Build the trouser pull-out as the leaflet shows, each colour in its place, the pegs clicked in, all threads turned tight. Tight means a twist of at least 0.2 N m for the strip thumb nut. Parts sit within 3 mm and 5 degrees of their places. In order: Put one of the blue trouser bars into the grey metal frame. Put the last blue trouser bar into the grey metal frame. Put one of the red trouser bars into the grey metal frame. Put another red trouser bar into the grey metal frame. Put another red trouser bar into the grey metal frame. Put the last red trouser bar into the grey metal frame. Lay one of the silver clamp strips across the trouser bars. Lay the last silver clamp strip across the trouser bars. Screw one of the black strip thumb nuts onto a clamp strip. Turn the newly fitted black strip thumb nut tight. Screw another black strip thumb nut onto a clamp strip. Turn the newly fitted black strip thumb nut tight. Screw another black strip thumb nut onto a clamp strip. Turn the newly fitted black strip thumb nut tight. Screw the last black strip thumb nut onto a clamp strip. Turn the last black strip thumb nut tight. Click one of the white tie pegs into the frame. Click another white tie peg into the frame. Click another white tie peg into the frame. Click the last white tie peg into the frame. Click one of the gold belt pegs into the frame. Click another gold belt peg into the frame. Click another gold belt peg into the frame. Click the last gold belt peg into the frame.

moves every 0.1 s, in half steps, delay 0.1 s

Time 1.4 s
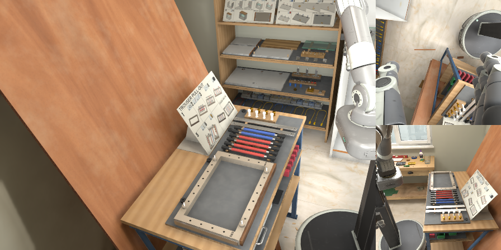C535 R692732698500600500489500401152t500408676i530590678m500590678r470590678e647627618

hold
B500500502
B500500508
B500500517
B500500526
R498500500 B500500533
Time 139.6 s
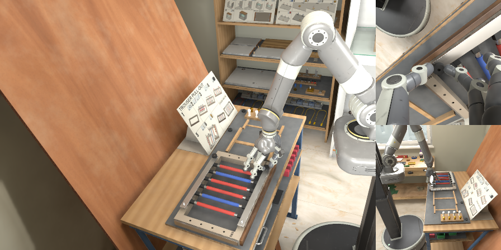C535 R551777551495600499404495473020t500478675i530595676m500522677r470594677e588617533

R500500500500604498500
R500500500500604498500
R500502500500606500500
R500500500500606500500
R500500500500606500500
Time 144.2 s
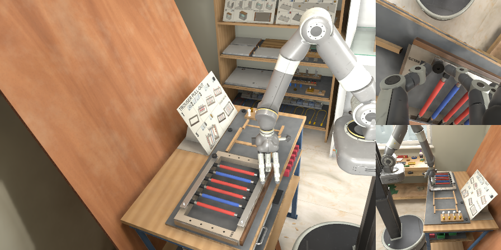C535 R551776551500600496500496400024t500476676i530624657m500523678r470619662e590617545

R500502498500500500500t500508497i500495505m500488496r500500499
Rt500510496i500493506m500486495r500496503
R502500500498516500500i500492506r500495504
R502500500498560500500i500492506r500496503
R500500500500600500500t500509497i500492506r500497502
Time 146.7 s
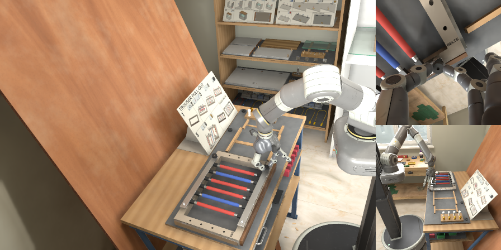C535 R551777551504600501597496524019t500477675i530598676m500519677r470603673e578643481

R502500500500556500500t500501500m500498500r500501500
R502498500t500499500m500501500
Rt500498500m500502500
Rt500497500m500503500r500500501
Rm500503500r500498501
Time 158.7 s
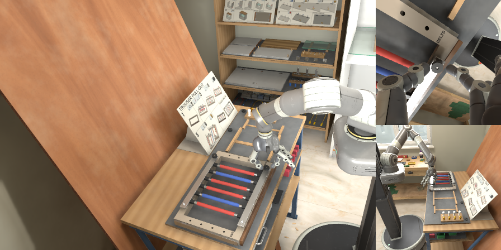C535 R551776551505600500599495509032t500471676i530615665m500526678r470612667e578644481

R500496500500386500500i500505495r500509493
R500498500500386500500
R500498500500384500500i500503498
R502498500500386500500
R502500500500386500500
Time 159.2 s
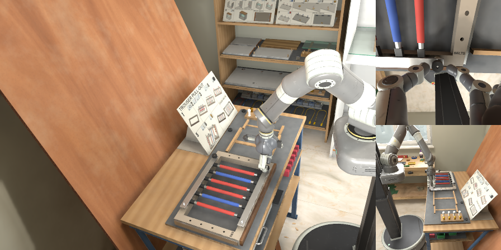C535 R551775551501600504525495597032t500471676i530625656m500526678r470625657e583627499

R500500500500388500500e511466566
R500500500500388500500
R500500500500386500500
R500498500498386500500
R500498500498386500500
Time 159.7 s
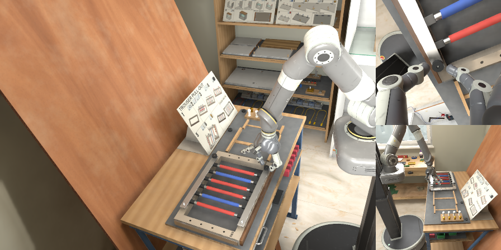C535 R551776551497600504432495574032t500471676i530625657m500526678r470624657e586620514

R500500500500386500500
R500500500500386500500e508492551
R500500500500388500500
R500502502500388500500
R500504502500386498500t500505500m500494500
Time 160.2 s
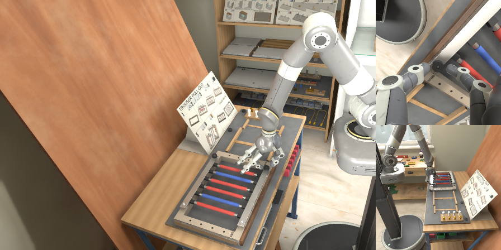C535 R551776551496600499404495472032t500471676i530625657m500526678r470624657e589616531

R500508500498386498500
R502508498498402500500t500505500m500494500
R500504500500446500500t500501500m500498499
R500500500500486500500t500503499i500499501m500494498r500499501
R500500500t500506498i500495504m500488496r500495504
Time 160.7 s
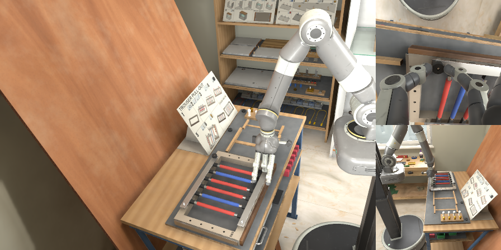C535 R551777551499600496464496407023t500475676i530625657m500521679r470624657e589617542

Rt500509497i500491508m500486495r500491507
R500500502500516500500r500492506
R500500500500560500500t500509497i500492506m500486495r500492506
R500500500500600500500i500492506r500492505e494500459
R500500500500612500500i500492506r500492505
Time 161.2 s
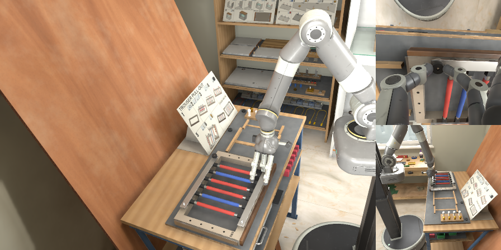C535 R551777551497600497437496422019t500477675i530614666m500519678r470614666e588617538

R502500500500614500500i500492505r500492505
R502500502500614500500i500496502r500492505
R502500502500614500500r500492505
R502500500502614500500i500496502r500491504e487512432
R502500502502614500500i500494504
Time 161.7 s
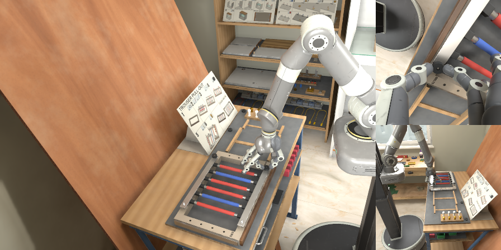C535 R550777551496600500401496511019t500477675i530606671m500519678r470603673e587618527

R502500500500614500500i500493504r500495502
R502500502500614500500
R502500502500614498500i500499500
R502500500500614498500i500499500e487538420
R502500500500614500500
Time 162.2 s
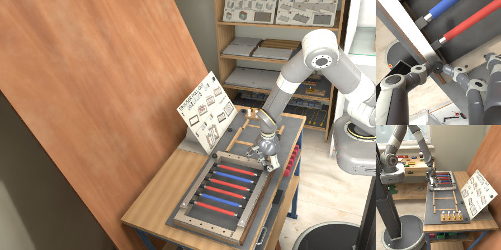C535 R550777551499600504467496594019t500477675i530599675m500519678r470595676e583624508

R504500500502614500500i500497501
R502500500502614500500
R502502500500614500500i500497501
R502502500500614500500
R502500500500614500500e486554446
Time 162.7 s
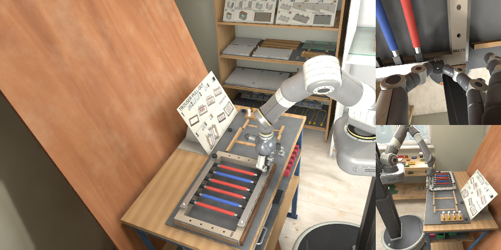C535 R551777551503600503570496571019t500477675i530596676m500519678r470595676e580635489

R502500500500614500500
R502500500500598500500t500506498m500492497
R502500500500554500500t500501500m500498500
R502498500500516500500t500499500m500501500
Rt500498500m500502500
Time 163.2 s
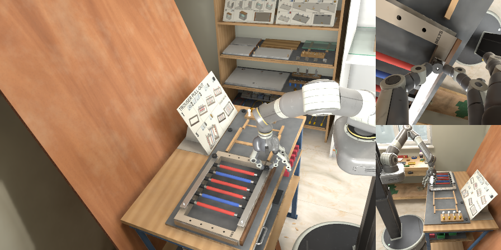C535 R551777551504600500599496489020t500476676i530595676m500519678r470595676e577647479

R500500500t500497500m500504500
Rt500497500m500504500
hold
Rt500499500i500512494m500503500r500512494
R500498500500484500500i500520489m500503500r500517491
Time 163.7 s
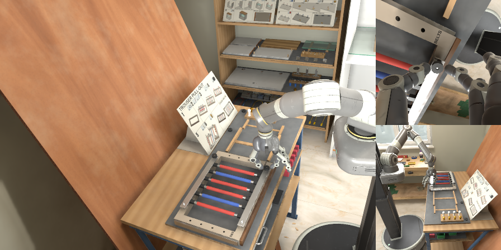C535 R551777551504600500599496489028t500472676i530595676m500523678r470595676e577647479

R500496500500440500500i500520488r500517490
R500494500500402500500i500516489r500516489
R502494500500388500500i500511491r500513490
R500494500500386498500i500508494r500510492
R500496500500386498500i500505496
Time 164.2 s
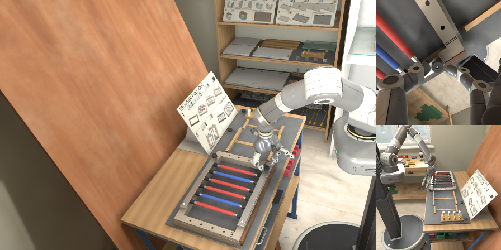C535 R551776551503600502586496550031t500472676i530620661m500526678r470619662e580638486

R500500500500386500500
R502500500500386500500r500502499
R502500500500386500500e513462564
R500500500500386500500
R500500500500386500500
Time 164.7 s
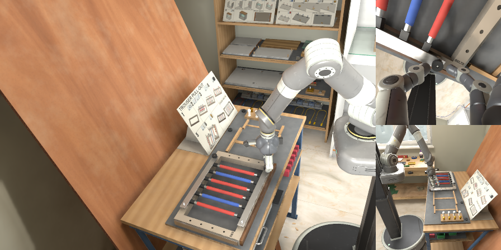C535 R551776551500600505493495600031t500472676i530625657m500526678r470625657e584625502

R500500502498386500500
R500500502498386500500
R500500500500386500500
R500500498500388500500
R500500500500388500500e508492551
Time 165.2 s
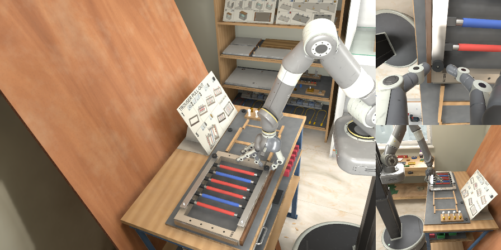C535 R551776551496600501404495526031t500472676i530625657m500526678r470625657e587617526

R500500502500386500500
R500500500500386500500
R500500500500388498500
R500500500500388498500
R500500500498388500500
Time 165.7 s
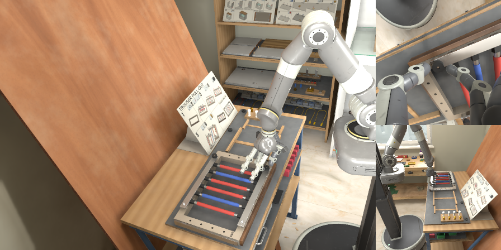C535 R551776551497600498426496433031t500472676i530625657m500526678r470625657e589616536

R502500500498386500500
R502502502500386500500e501504530
R500504500500388500500
R498506498500388500500
R500506500500386500500
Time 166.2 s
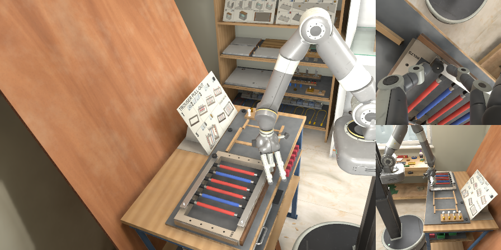C535 R551776551501600496527496404031t500472676i530625657m500526678r470625657e590617547

R500506502500402500500t500505500m500495500
R500504500500448500500
R500502500500486500500t500505500m500495500
Rt500501500m500495500
Rm500495500
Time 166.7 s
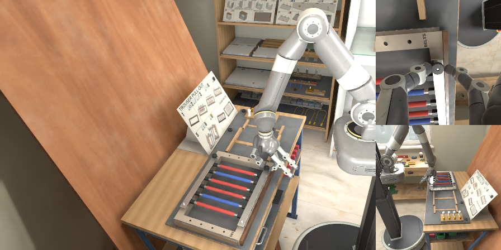C535 R551778551503600498582496443023t500475676i530625657m500522678r470625657e590619552

Rt500508497i500499501m500490496r500498502
R500500500500500500500t500518493i500496504m500476489r500495504
R500500500500514500500t500527488i500492507m500465481r500493506
R500500500500558500500t500527488i500491507m500464480r500493506e496498479
R500500498500598500500i500492506m500464481r500492506
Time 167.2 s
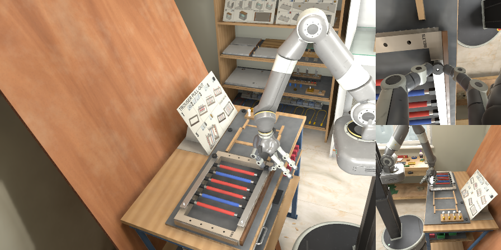C535 R551778551503600497579496439018t500477675i530621660m500519677r470620661e589619552

R500498498500612500500i500492506r500492506
R500498500500612500500i500492505r500492506
R500500500500612500500i500492505r500492505
R500498500500612500500
R500498500500612500500i500493504m500463481r500497502e494498459
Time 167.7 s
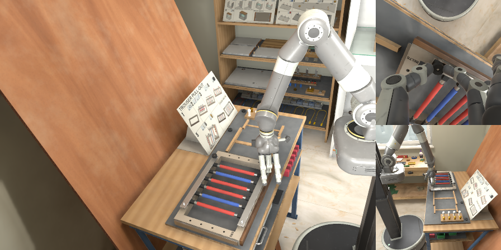C535 R551778551500600496489496401017t500478675i530607670m500519677r470609669e588618545

R500500500500612500500i500493504r500495503
R500498500500612500500
R500498502500612500500i500496502r500498501
R500500502500612500500m500463480r500499500
R500498502502596500500
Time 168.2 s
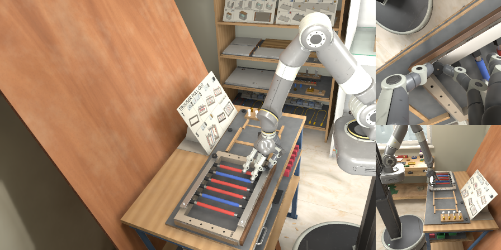C535 R551778551496600498403495475017t500478675i530599675m500519677r470602673e586618531

R500498502502554500500i500498501r500498501
Ri500498501r500496502
hold
hold
R502498502500536500500e495506473
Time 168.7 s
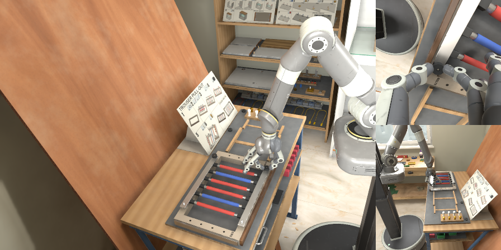C535 R551778551495600501401495510017t500478675i530597676m500519677r470599675e586618527

R502498502500570500500t500525489i500499500r500498501
R500498502500550500500
R502498502500516500500
Ri500499500
hold
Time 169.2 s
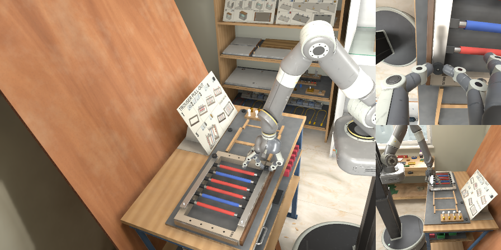C535 R550778551496600502410495543017t500478675i530596676m500519677r470597676e585620521

R502498502500504500500
R502498502500526500500
R502498502500546498500
R500498502500534498500
R502498502500512500500
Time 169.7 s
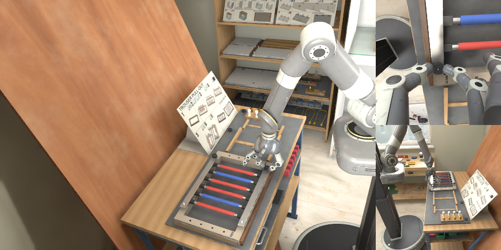C535 R551778551497600503419496559017t500478675i530595676m500519677r470597676e584620518

hold
hold
Rt500519492m500471486
Rt500507498m500490497
R502496502t500499500m500501500
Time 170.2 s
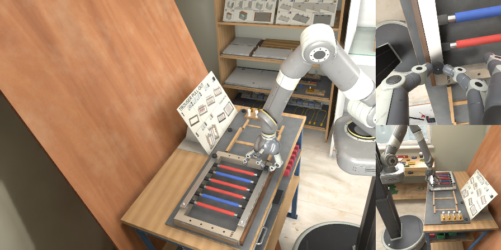C535 R551778551497600503423495563017t500478675i530595676m500519677r470597676e584621517

Rt500498500m500502500
Rt500497500m500503500
R500500500t500497499m500503499
Rm500503500
Ri500505497m500503500r500505497
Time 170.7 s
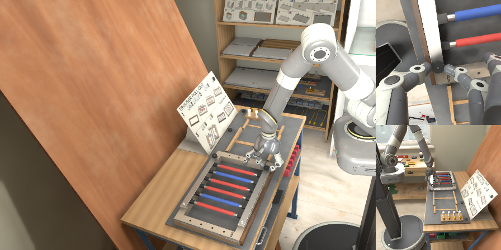C535 R551778551497600503423496563025t500474676i530595676m500522678r470597676e584620517

R500500498t500499500i500516492m500503500r500516491
Rt500499501i500517491r500520487
Rt500499501i500520487r500519487
Rt500499501i500515489m500501501r500513490
Ri500511491r500508493
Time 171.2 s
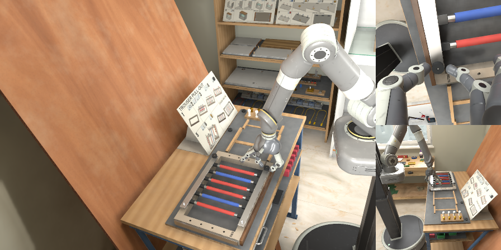C535 R551778551497600503423496563031t500472676i530615664m500526677r470618663e584621517

Ri500506495r500504496
R500498500500482500500r500503498
R500496500500448500500
R500496500500424500500i500501499
R500502500500418500500
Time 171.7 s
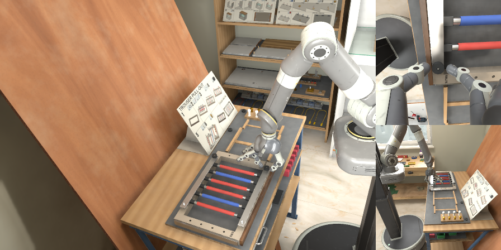C535 R551777551496600502409496541032t500472676i530624657m500527678r470625657e586619522

R500504500500436500500t500506500m500494500
R500504500500472500500
Rm500494500
Rt500506500m500494500
Rt500505498i500499501m500492497r500499501
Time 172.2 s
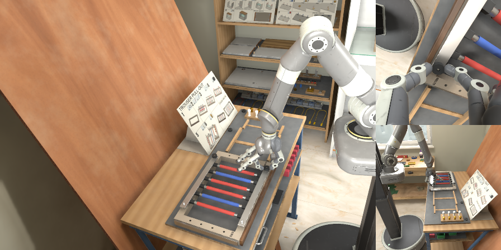C535 R551778551496600501400496505022t500476676i530625657m500522679r470625657e586618527

R500500500498500500500t500515494i500494505m500477490r500495504
Rt500523489i500493506m500465482r500493506
R500500500500500500500t500522490i500492506m500467483r500493506
R500498500500522500500t500523490i500492506m500466483r500492506
R500498500500562500500t500523490i500492506m500465482r500492506e494508459
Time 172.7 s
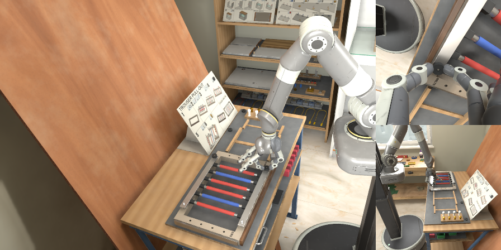C535 R551778551496600500400496504018t500478675i530618662m500519678r470619662e586618528

R500498500500566500500t500524490i500492505m500464482r500492506
R500498500502534500500i500492505r500492505
Ri500492505r500493504
Ri500492505r500497502
Ri500492505r500495503
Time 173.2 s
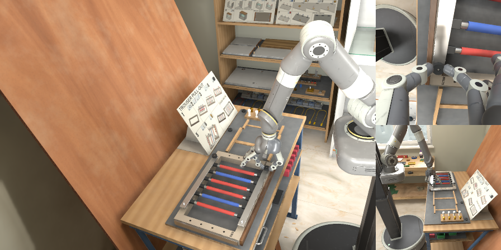C535 R551778551496600502408496540018t500478675i530606670m500520678r470606671e585620521

Rt500523490i500492504
R500498502r500497501
Rr500498501
R500496502
Ri500498501r500496502
Rm500465482r500498501
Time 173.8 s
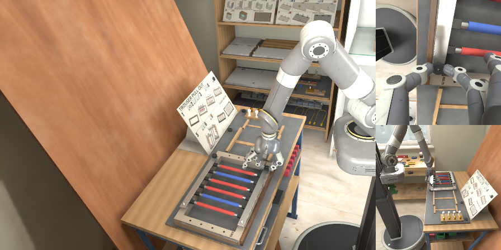C535 R551778551496600502408496540018t500478675i530596676m500519678r470601674e585620521

hold
R500498502500504500500r500498500
R500498502500522500500
R500496502500536500500
R500496502500526500500r500497501
hold
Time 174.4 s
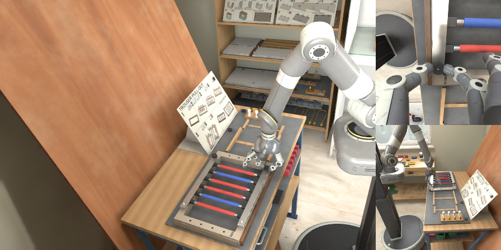C535 R551778551497600503416496554018t500478676i530594677m500520678r470597675e584620518

hold
Rt500518493m500472488r500500501
Rt500506498m500490497r500501500
Rt500499500m500501500
R500496502t500498500m500502500
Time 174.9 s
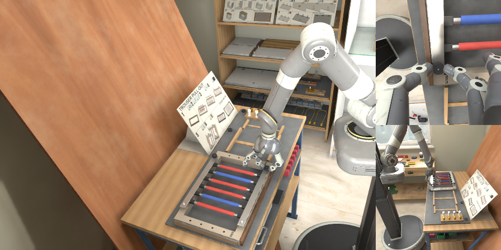C535 R551778551497600502417496555020t500477676i530594677m500520678r470595676e584620518

Rt500497500m500503500
Rt500497499m500504499
Rt500496499i500515492m500504499r500514492
Ri500517491m500503500r500519489
R502500500t500498500i500517490r500520488
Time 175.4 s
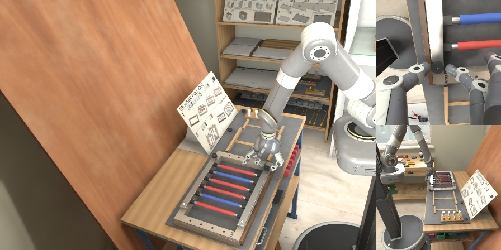C535 R550778551497600503417496555029t500472675i530602673m500525677r470602673e585620518

Ri500515489r500516489
Ri500513490m500501500r500511492
R500496500i500510492r500507494
R500474500i500506495
R499452506500498500500r500502498
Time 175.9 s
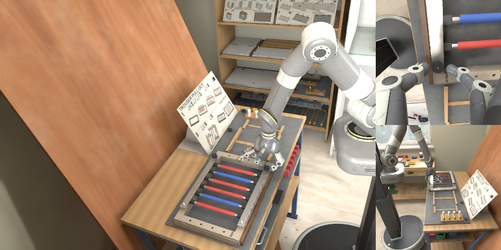C535 R551777551497600503417496555032t500471675i530622659m500526678r470622659e585620518

R490454533500482500500r500503497
R479468566500466500500
R468484591500456500500
R465494601500450500500r500504496
R466500607500446500500
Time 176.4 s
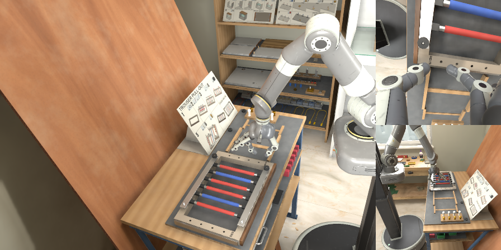C535 R545768567496600501405495530032t500471675i530624657m500527678r470622660e589616525

R463500615500442500500e469526577
R461500620500440500500
R458500622500438502500r500503497
R458500624500438502500
R460498626502438502500r500504496
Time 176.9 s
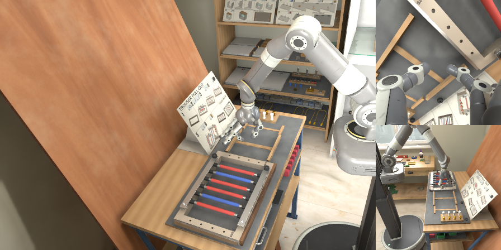C535 R534768599496600498404496473032t500471675i530624657m500527678r470622660e581624548

R458500624502438502500
R458500622500438502500r500503497e485556585
R461500620500438502500e487564581
R461504614500442502500
R467516597502452502500
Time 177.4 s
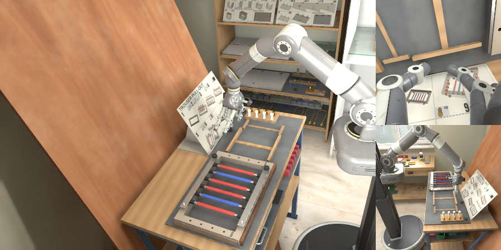C535 R522768636498600495440495420032t500471675i530624657m500527678r470621661e576643577

R476534570502466502500r500503497
R486546539502480502500
R492548515502490502500
R498534504r500503497
R500516500
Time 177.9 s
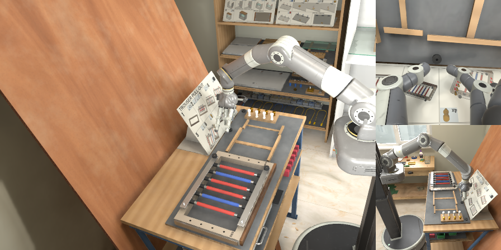C535 R519778647499600495457494410032t500471675i530624657m500527678r470619662e574656586

R500502500r500503497
Rr500503497
Rr500503497
hold
Rr500505496
R498500500
